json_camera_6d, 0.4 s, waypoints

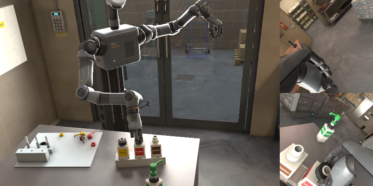R -5 241 1522, 9 89 44, 5 44 -90, 36, tips 16 19 123, 26 72 124, 6 71 125, -14 43 57. L 499 -378 1919, 7 90 44, -87 -16 46, 5, tips 17 -36 124, 24 -57 125, 6 -57 125, -13 -40 67. Base. Camera 1906, -7 -90 -43
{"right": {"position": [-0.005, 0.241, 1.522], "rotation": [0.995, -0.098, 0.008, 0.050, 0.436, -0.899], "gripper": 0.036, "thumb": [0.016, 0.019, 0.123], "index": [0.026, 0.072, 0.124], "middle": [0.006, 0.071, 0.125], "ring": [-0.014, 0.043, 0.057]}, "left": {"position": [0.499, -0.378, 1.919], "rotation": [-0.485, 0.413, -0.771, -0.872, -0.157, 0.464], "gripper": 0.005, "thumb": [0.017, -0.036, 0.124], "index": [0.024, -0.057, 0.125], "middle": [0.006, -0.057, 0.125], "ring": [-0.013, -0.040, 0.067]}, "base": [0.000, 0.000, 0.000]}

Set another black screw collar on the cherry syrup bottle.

{"right": {"position": [-0.005, 0.242, 1.522], "rotation": [0.677, 0.272, -0.684, -0.733, 0.344, -0.587], "gripper": 0.021, "thumb": [0.018, 0.041, 0.118], "index": [0.025, 0.061, 0.122], "middle": [0.006, 0.060, 0.121], "ring": [-0.014, 0.043, 0.057]}, "left": {"position": [0.500, -0.377, 1.919], "rotation": [-0.484, 0.414, -0.771, -0.872, -0.158, 0.463], "gripper": 0.005, "thumb": [0.017, -0.036, 0.124], "index": [0.024, -0.057, 0.125], "middle": [0.006, -0.058, 0.125], "ring": [-0.013, -0.041, 0.067]}, "base": [0.000, 0.000, 0.000]}
